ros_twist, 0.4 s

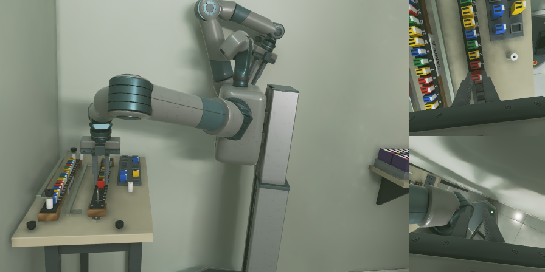R -6 -304 416, 33 -6 -94, -83 -50 -26, 30. L 521 263 58, 4 -13 -99, -96 -28 0, 24. Base. Camera 106 1353 545, 5 -97 -25, -99 -8 9

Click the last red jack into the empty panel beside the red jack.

right_twist: {linear: {x: -0.002, y: 0.001, z: 0.000}, angular: {x: 0.00, y: 0.00, z: 0.00}}
right_gripper: {position: 0.030}
left_twist: {linear: {x: 0.004, y: -0.019, z: -0.006}, angular: {x: 0.31, y: 0.09, z: 0.00}}
left_gripper: {position: 0.000}
cmd_vel: {linear: {x: 0.000, y: 0.000}, angular: {z: 0.000}}
